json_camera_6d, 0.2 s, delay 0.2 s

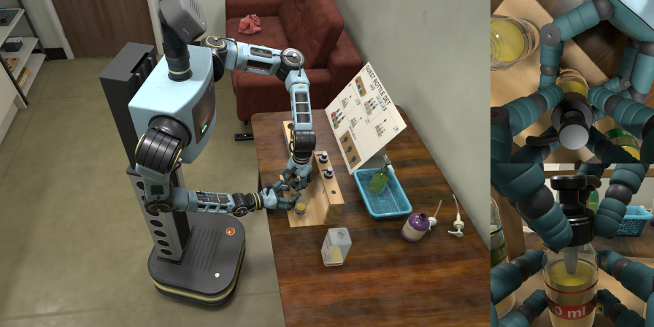R 188 111 1341, 96 -18 23, 29 72 -63, 36, tips 19 -27 131, 19 25 131, -19 26 131, -19 -27 131. L 190 73 1302, 0 66 75, -78 -46 41, 18, tips 19 19 131, 19 -15 132, -19 -14 131, -19 14 131. Base. Camera 1132, 0 -66 -75
{"right": {"position": [0.188, 0.111, 1.341], "rotation": [0.046, -0.669, -0.742, 0.287, 0.720, -0.631], "gripper": 0.036, "thumb": [0.019, -0.027, 0.131], "index": [0.019, 0.025, 0.131], "middle": [-0.019, 0.026, 0.131], "ring": [-0.019, -0.027, 0.131]}, "left": {"position": [0.190, 0.073, 1.302], "rotation": [-0.622, 0.585, -0.521, -0.783, -0.465, 0.413], "gripper": 0.018, "thumb": [0.019, 0.019, 0.131], "index": [0.019, -0.015, 0.132], "middle": [-0.019, -0.014, 0.131], "ring": [-0.019, 0.014, 0.131]}, "base": [0.000, 0.000, 0.000]}

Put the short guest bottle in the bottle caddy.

{"right": {"position": [0.185, 0.112, 1.341], "rotation": [0.045, -0.669, -0.742, 0.287, 0.720, -0.631], "gripper": 0.048, "thumb": [0.019, -0.035, 0.130], "index": [0.019, 0.034, 0.131], "middle": [-0.019, 0.035, 0.131], "ring": [-0.019, -0.035, 0.131]}, "left": {"position": [0.188, 0.071, 1.303], "rotation": [-0.650, 0.566, -0.508, -0.760, -0.488, 0.429], "gripper": 0.017, "thumb": [0.019, 0.020, 0.131], "index": [0.019, -0.014, 0.131], "middle": [-0.019, -0.013, 0.130], "ring": [-0.019, 0.007, 0.131]}, "base": [0.000, 0.000, 0.000]}
